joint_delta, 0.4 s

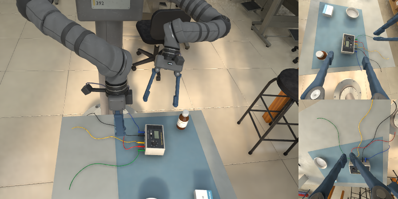R joints 97 9 -106 57 -108 84 123, 710 -36 115, 22 6 -97, -96 17 -21, 10. L joints 67 42 -65 112 -153 92 25, 612 127 137, 53 -24 -81, -25 -96 11, 100. Camera 1155 -110 743, -65 23 -72, 22 97 11

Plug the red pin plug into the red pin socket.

done
